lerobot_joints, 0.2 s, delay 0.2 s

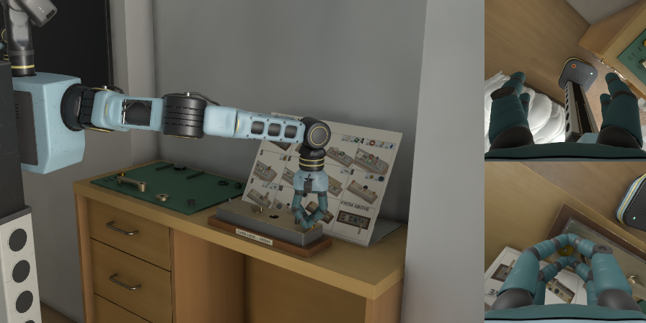R joints 71 106 -86 64 -79 79 31, 230 -732 72, 0 0 -100, -28 96 0, 0, tips 19 -1 128, 19 8 132, -19 6 131, -19 0 128. L joints 132 86 -99 134 -64 111 -15, 299 300 257, 0 0 -100, 39 -92 0, 112, tips 19 66 131, 19 -66 131, -19 -66 131, -19 66 131. Torso joints 652. Base. Camera -1067 -1218 613, 85 44 -27, 46 -89 0
{"right_j1.pos": 71.0, "right_j2.pos": 105.5, "right_j3.pos": -86.2, "right_j4.pos": 63.9, "right_j5.pos": -78.9, "right_j6.pos": 79.0, "right_j7.pos": 31.1, "right_grip.pos": 0, "right_thumb_x.pos": 19.0, "right_thumb_y.pos": -0.8, "right_thumb_z.pos": 128.1, "right_index_x.pos": 18.6, "right_index_y.pos": 7.5, "right_index_z.pos": 131.7, "right_middle_x.pos": -18.6, "right_middle_y.pos": 5.8, "right_middle_z.pos": 131.1, "right_ring_x.pos": -18.6, "right_ring_y.pos": 0.4, "right_ring_z.pos": 127.7, "left_j1.pos": 132.2, "left_j2.pos": 86.1, "left_j3.pos": -99.1, "left_j4.pos": 134.1, "left_j5.pos": -64.0, "left_j6.pos": 111.0, "left_j7.pos": -14.5, "left_grip.pos": 100, "left_thumb_x.pos": 18.6, "left_thumb_y.pos": 66.1, "left_thumb_z.pos": 131.0, "left_index_x.pos": 18.6, "left_index_y.pos": -66.1, "left_index_z.pos": 131.0, "left_middle_x.pos": -18.6, "left_middle_y.pos": -66.1, "left_middle_z.pos": 131.0, "left_ring_x.pos": -18.6, "left_ring_y.pos": 66.1, "left_ring_z.pos": 131.0, "t1.pos": 652.0, "forward.pos": 0.0, "left.pos": 0.0, "turn_left.pos": 0.0}

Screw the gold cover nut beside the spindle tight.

{"right_j1.pos": 70.6, "right_j2.pos": 105.7, "right_j3.pos": -86.1, "right_j4.pos": 64.2, "right_j5.pos": -78.6, "right_j6.pos": 78.7, "right_j7.pos": 96.2, "right_grip.pos": 0, "right_thumb_x.pos": 18.1, "right_thumb_y.pos": 20.2, "right_thumb_z.pos": 114.3, "right_index_x.pos": 18.6, "right_index_y.pos": -31.5, "right_index_z.pos": 100.8, "right_middle_x.pos": -18.6, "right_middle_y.pos": -30.4, "right_middle_z.pos": 101.7, "right_ring_x.pos": -18.6, "right_ring_y.pos": 30.5, "right_ring_z.pos": 102.6, "left_j1.pos": 132.1, "left_j2.pos": 86.1, "left_j3.pos": -99.1, "left_j4.pos": 134.1, "left_j5.pos": -64.0, "left_j6.pos": 111.0, "left_j7.pos": -14.6, "left_grip.pos": 100, "left_thumb_x.pos": 18.6, "left_thumb_y.pos": 66.1, "left_thumb_z.pos": 131.0, "left_index_x.pos": 18.6, "left_index_y.pos": -66.1, "left_index_z.pos": 131.0, "left_middle_x.pos": -18.6, "left_middle_y.pos": -66.1, "left_middle_z.pos": 131.0, "left_ring_x.pos": -18.6, "left_ring_y.pos": 66.1, "left_ring_z.pos": 131.0, "t1.pos": 652.3, "forward.pos": 0.0, "left.pos": 0.0, "turn_left.pos": 0.0}
